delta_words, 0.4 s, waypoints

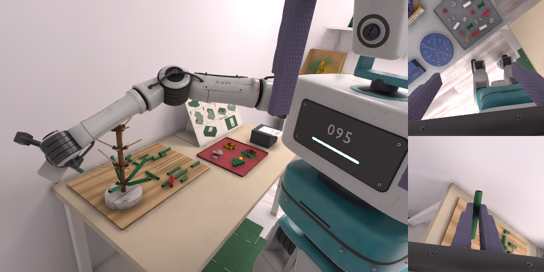R -388 422 624, -42 60 68, 35 -59 73, 11. L 120 79 196, 0 100 0, -42 0 91, 128. Base. Camera 581, 3 43 90, 100 -8 0

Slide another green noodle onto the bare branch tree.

R right 11 near 25 tipaway 13 ccw 7 close 11 L right 0 B500500500
